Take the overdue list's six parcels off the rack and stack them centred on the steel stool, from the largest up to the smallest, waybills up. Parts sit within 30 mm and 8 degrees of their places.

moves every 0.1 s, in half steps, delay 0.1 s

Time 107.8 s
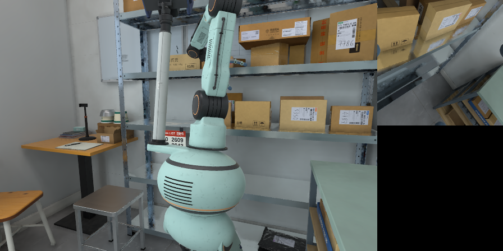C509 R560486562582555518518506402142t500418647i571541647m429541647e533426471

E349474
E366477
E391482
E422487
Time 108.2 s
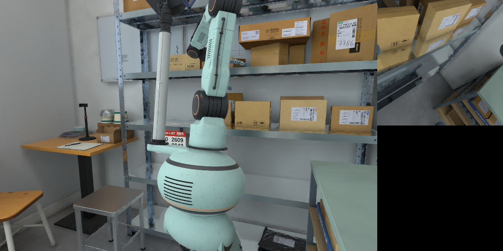C509 R560486562582555518518506402142t500418647i571541647m429541647e533426471

E454492
hold
hold
hold
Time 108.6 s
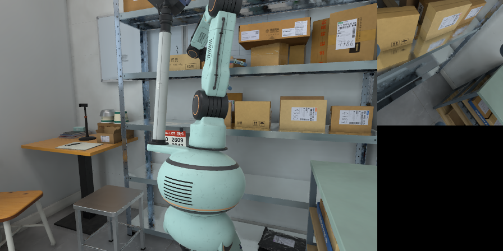C509 R560486562582555518518506402142t500418647i571541647m429541647e533426471

hold
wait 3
R500506500
R500516500e500516500
R500528500e503532499
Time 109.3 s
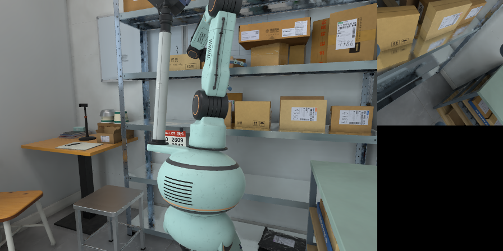C509 R560488562582555518518506402142t500418647i571541647m429541647e533427471

R499536497e503542499
R499540497e502542501
R500548500e501540503
R501550503e500540504
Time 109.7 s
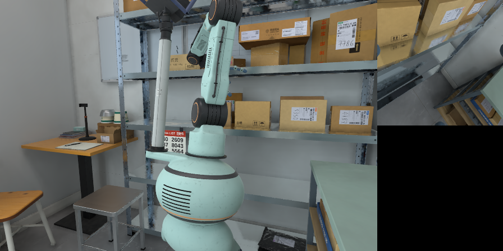C509 R560497562582555518518506402142t500418647i571541647m429541647e533436471

R499542502e501538503
R500540500e502538501
R502538501e502538501
R502538501e504538502
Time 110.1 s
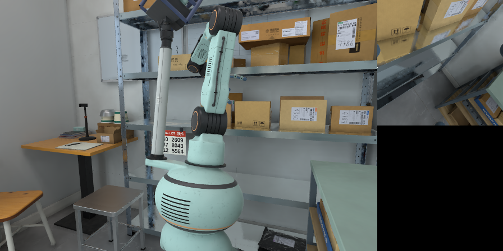C509 R560506562582554518518506402142t500418647i571541647m429541647e533444472

R500538500e504538502
R500538500e505540503
R500540500e505540503
R500542500e507542504
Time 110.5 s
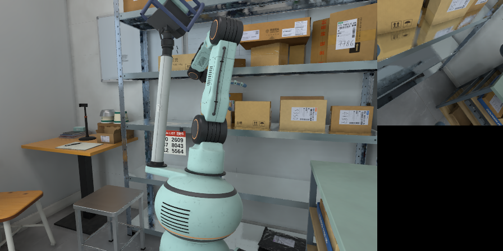C509 R560515562582554518518506402142t500418647i571541647m429541647e534453472

R502542501e507542504
R502542501e509544504
R500542500e512546504
R500542500e512546504
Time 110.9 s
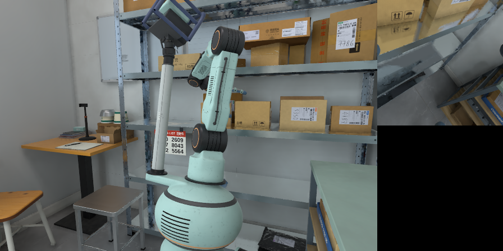C509 R560524562582554518518506402142t500418647i571541647m429541647e536462473

R500540500e513546504
R499538502e513546504
R500540500e515548505
R500540500e516548504
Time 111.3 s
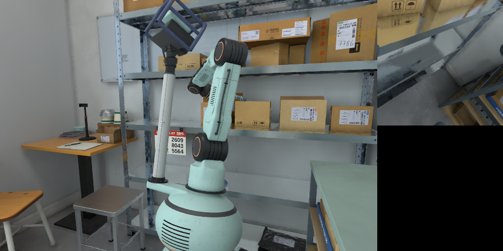C509 R560533562582554518518506402142t500418647i571541647m429541647e539472474

R500536500e518550504
R501528498e520548501
R499518497e515534501
Re506516501
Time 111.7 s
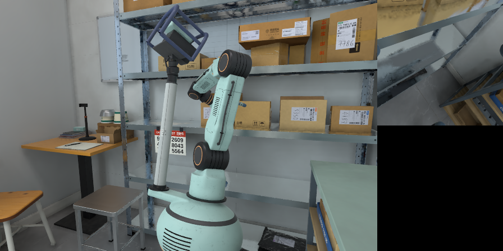C509 R560539562582554518518506402142t500418647i571541647m429541647e543482474

hold
hold
R504504504504502504500t500503500i498499500m502499500
R509506509513506511500t500506502i492496503m508496503
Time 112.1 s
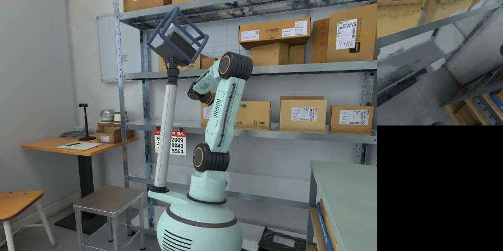C509 R560539562581555519517508402142t500419647i570541647m430541647e543482474

R517508515522510518500t500502500i498499500m502499500
R525508521531514527500t500507502i490494503m510494503
R528506525538516530500t500498499i503501499m497501499
R527504527542518532500t500505501i494496502m506496502
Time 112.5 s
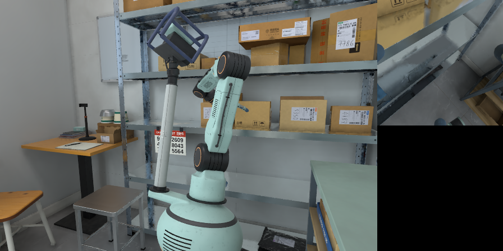C509 R565541567573564524504531405132t500425648i563536649m437536649e540482469

R525502526541518534500t500496499i505503498m495503498
R525500526541518534500
R523500525544518533500
R523498525544518533500t500499499
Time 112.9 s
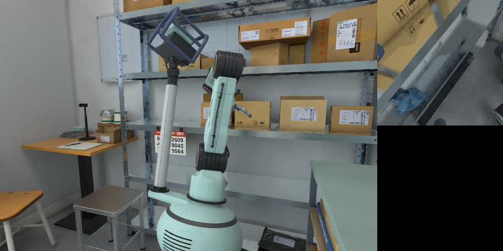C509 R570542573561571536480557420140t500421647i567539647m433539647e533481464

R521496524542518532500
R521496524543518530500
R521494524543518530500
R521494521543518530500
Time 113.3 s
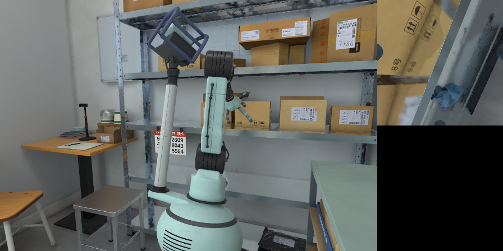C509 R575541578551570551456572446141t500421647i568539647m432539647e524481463

R522492522543520530500
R523492521545520531500
R527492518546520530500
R528492516545520527500
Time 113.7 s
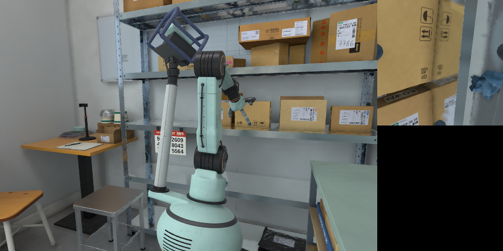C509 R580539583545561566433572479141t500421647i568539647m432539647e517481464

R530492515545522527500
R531492513543522526500
R537488507545524522500
R542488501546526521500
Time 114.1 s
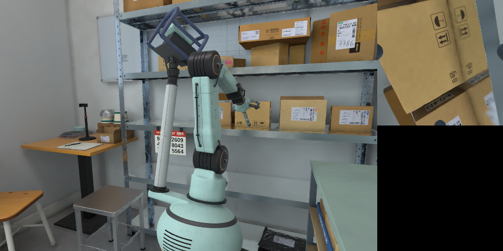C509 R587536586548545576421559515141t500421647i568539647m432539647e513480468

R545488496542526519500
R547490492540528518500
R549492487541530516500
R550492480540530513500
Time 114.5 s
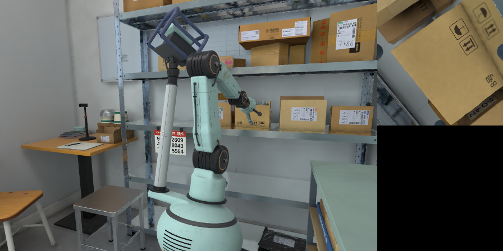C509 R597533584559527576421539547141t500421647i568539647m432539647e513480473

R552490477540532513500
R551490474538532513500
R550490471539532511500
R552490468541534512500
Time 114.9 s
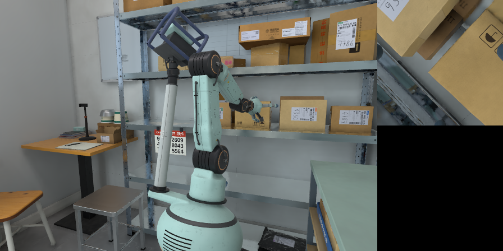C509 R608531578574512566433513573141t500421647i568539647m432539647e516479477

R549488469539530511500
R546486471538528510500
R534488477529522505500
R519494485517514502500
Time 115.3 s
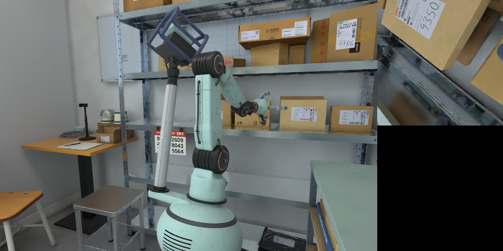C509 R618528571586501552449488585141t500421647i568539647m432539647e519479482

R508498493508506502500
hold
R500500500
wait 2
B500502504
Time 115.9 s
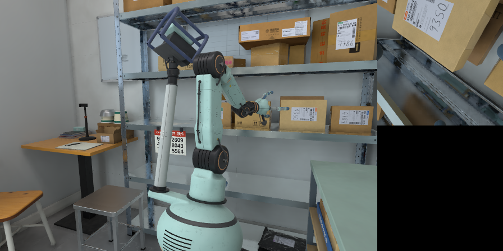C509 R619527570587500549451485586141t500421647i568539647m432539647e519479482

B501506512
B502510521
B502514530
B502518538
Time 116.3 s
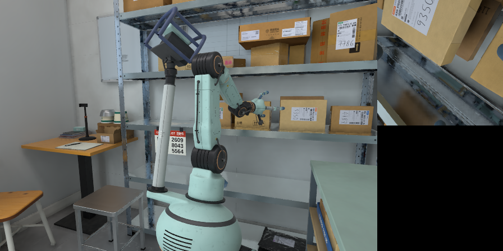C509 R611527578584500554446485583141t500421647i568539647m432539647e517479485

B503522546
B503525553
B503528559
B504530564
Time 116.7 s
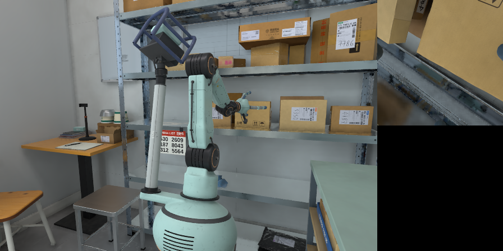C509 R588527597575500566434485574141t500421647i568539647m432539647e509479490

B504533570
B504535574
B503537578
B503537579
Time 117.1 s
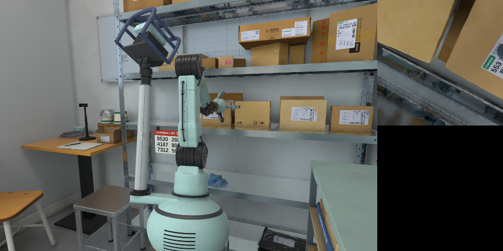C509 R549527618558500581420485558141t500421647i568539647m432539647e496479496

B504538581
B504539583
B504538580
B504538581
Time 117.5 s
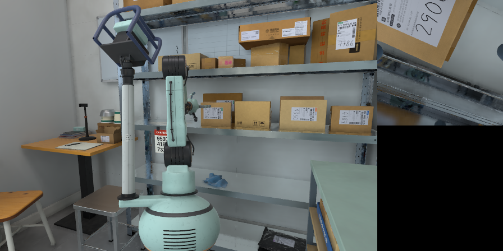C509 R503527630537500593408485537141t500421647i568539647m432539647e481479499

B504537579
B503536575
B503534571
B503532567
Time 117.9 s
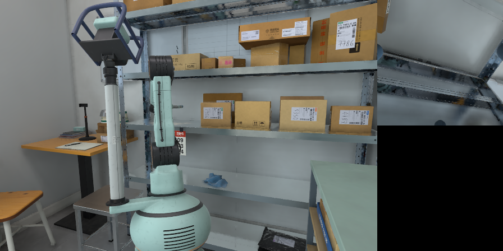C509 R458527631515500599402485515141t500421647i568539647m432539647e466479498

B504528559
B504525553
B503522547
B502518539
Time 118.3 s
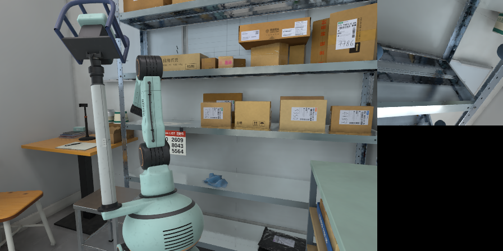C509 R426527625498500600401485498141t500421647i568539647m432539647e456479496

B502514531
B502511523
B501507515
hold
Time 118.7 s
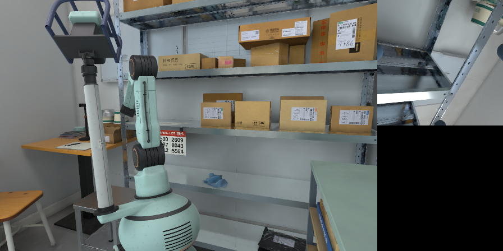C509 R412527621491500600402485491141t500421647i568539647m432539647e452479494

B502497501
B505492499
B508488499
B511483500
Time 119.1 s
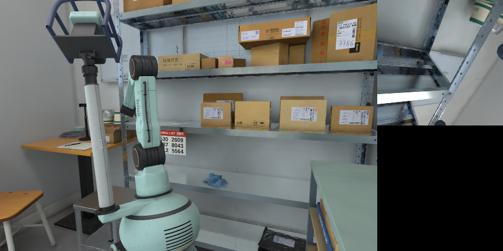C509 R413527624491500600402485491141t500421647i568539647m432539647e453479497

B514478500
B516474500
B519471500
B521468500
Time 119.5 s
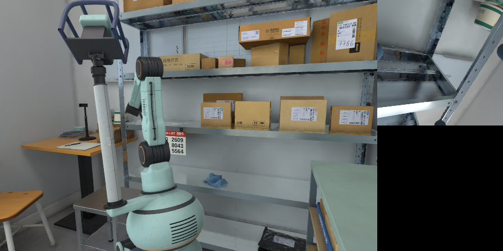C509 R419527635490500600402485491141t500421647i568539647m432539647e458479508

B522465500
B523464500
B524463499
B523463499
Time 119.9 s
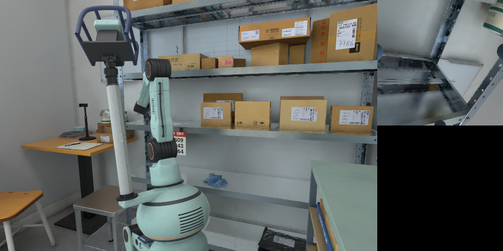C509 R427527652491500600402485491141t500421647i568539647m432539647e466479525

B523464500
B522465500
B520468500
B519470499
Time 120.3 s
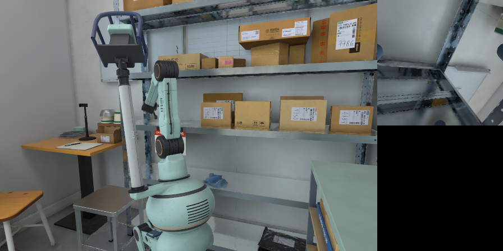C509 R434527668491500600402485491141t500421647i568539647m432539647e474479541

B517473500
B514477500
B511482500
B508488500
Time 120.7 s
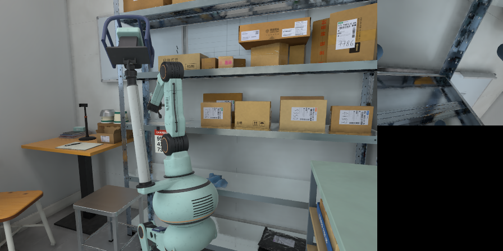C509 R440527679491500600402485491141t500421647i568539647m432539647e479479552

B505493500
hold
hold
hold
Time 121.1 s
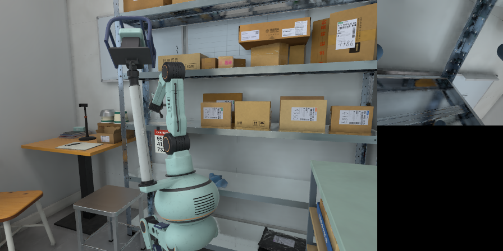C509 R440527681491500600402485491141t500421647i568539647m432539647e480479554

hold
hold
R506498506500504506500
R511496512501510514500
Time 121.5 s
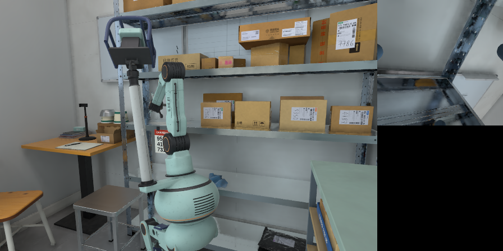C509 R441527681492500600402483492141t500421647i568539647m432539647e480479554

R521496523503518524500
R531494531505524534500
R539494534504530540500
R543496534506532540500
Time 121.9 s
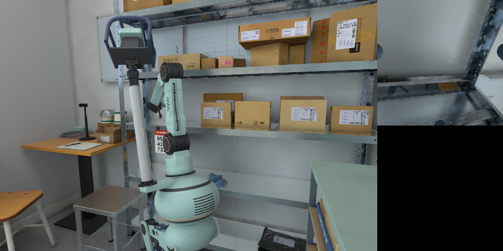C509 R448526687509497600408461507141t500421647i568539647m432539647e476479561

R545498530508532538500
R547498526508532538500
R549500524508532540500
R549500522510532540500
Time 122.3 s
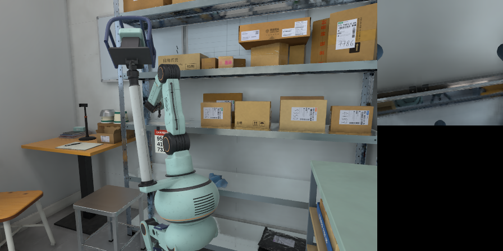C509 R459525693533497594427436523141t500421647i568539647m432539647e472481569

R551502520512532541500
R553502520514534541500
R555502518518536541500
R553504516520536541500
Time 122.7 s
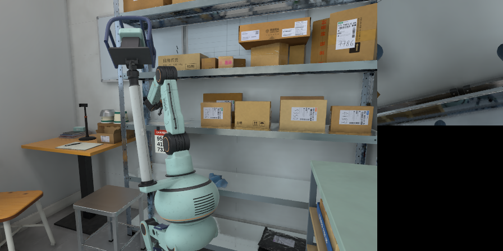C509 R471526697556500583457415529141t500421647i568539647m432539647e468483576

R554504512522536541500
R554504510522536539500
R552504510525536535500
R552504510529538533500
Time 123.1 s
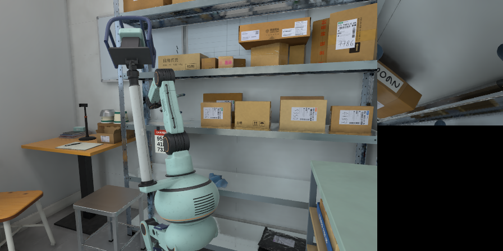C509 R483527698576506565491402519141t500421647i568539647m432539647e465485585

R550504508531538533500
R552502506533538531500
R550502504535538527500
R548502504535536523500
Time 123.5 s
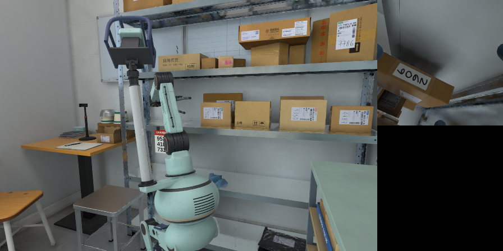C509 R495527699590511543515401493141t500421647i568539647m432539647e463490594

R546500504533534519500
R546498502533534515500
R544498502533534513500
R540498500534530511500
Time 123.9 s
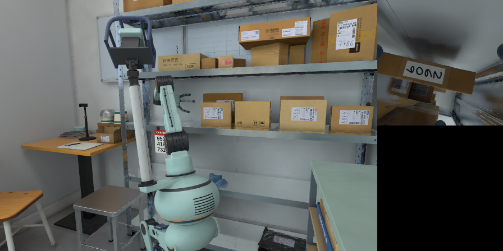C509 R505527699596514522522409464141t500421647i568539647m432539647e463494603

R540496500534530509500
R538494498530528507500
R530494499524520505500
R518496499516512503500
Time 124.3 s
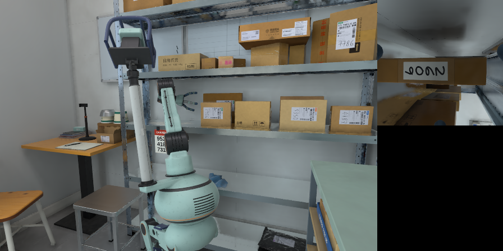C509 R513526698598517506517421441141t500421647i568539647m432539647e464498609

R510498498508508500500
hold
R500500500500500500500
hold
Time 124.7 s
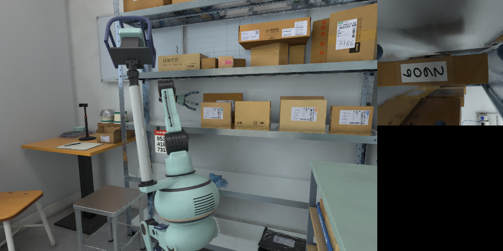C509 R514526697599517503515424437141t500421647i568539647m432539647e465499611

R500498500
R504500502506504502500
R510500504512510505500
R516496505518518505500
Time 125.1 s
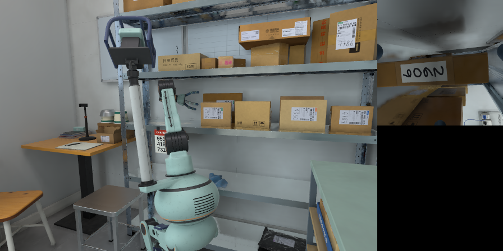C509 R515526698598518501514427434141t500421647i568539647m432539647e465500612

R520492505526522507500
R522488503528524507500
R522486501528522507500
R524488501526520507500
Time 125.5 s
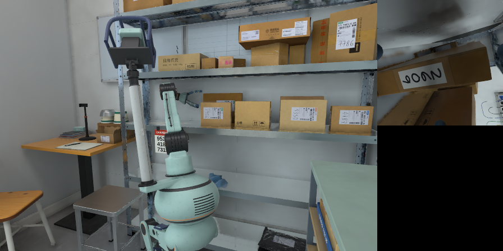C509 R520524698596524488505442419141t500421647i568539647m432539647e467505618

R522492499524518507500
R524496495522518505500
R526498493520518503500
R528498491520518503500
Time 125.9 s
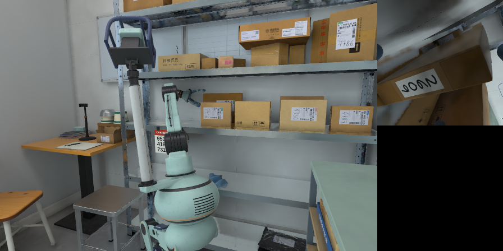C509 R525523697593530480495456410141t500421647i568539647m432539647e470508622

R528498491520518503500
R528498489520518503500
R531500487520518503500
R531500487520518501500
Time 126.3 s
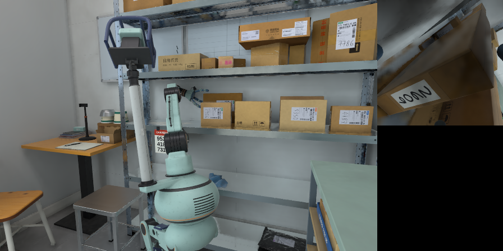C509 R531523694589536473483470406141t500421647i568539647m432539647e474510625

R529500487518516501500
R529500487516516501500
R527500487516514501500
R524500489518514501500
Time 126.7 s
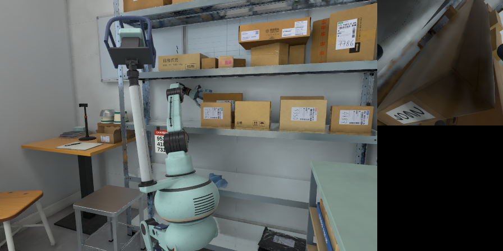C509 R537523691586540467472483406141t500421647i568539647m432539647e478511626

R524500489518512503500
R524504491518512503500
R522504493518512503500
R520504495516510503500
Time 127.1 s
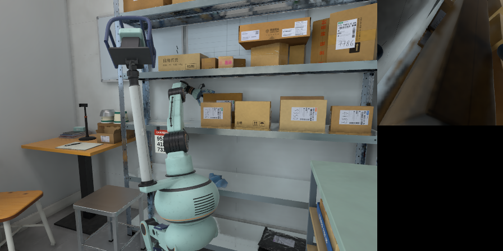C509 R542523689582546465463495407141t500421647i568539647m432539647e481511626

R516504497512508503500
R510502498
hold
hold
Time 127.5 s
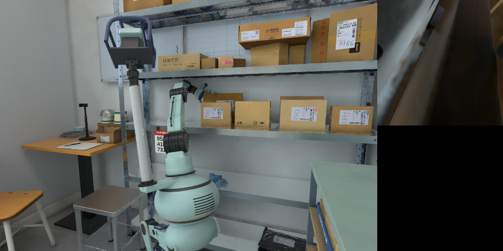C509 R544524688580548465460500409141t500421647i568539647m432539647e483512626

hold
Rt500507501i495497501m506497501
Rt500524506
Rt500524506i495497501m505497501
Rt500524503i495497500m505497500
Rt500524501i495497500m505497500
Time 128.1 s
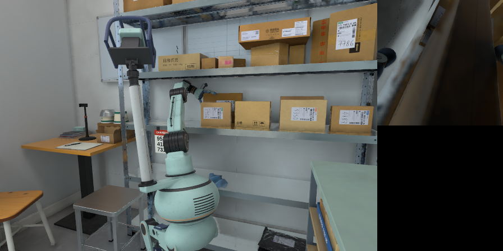C509 R544524688580548465460500408119t500443652i563536648m437537648e483511626

Rt500524500i495497500m505497500
Rt500524498i495497500m505497500
Rt500524495i495497499m505497499
Rt500520494i495497499m505497499
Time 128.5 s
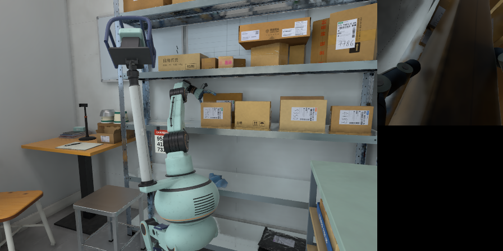C509 R544524688580548465460500408092t500469652i557533648m443533648e483511626

Rt500524492i495496499m505496499
Rt500525490i494494500m506492500
Rt500525489m508488500
Rt500512496i497493501m499497501
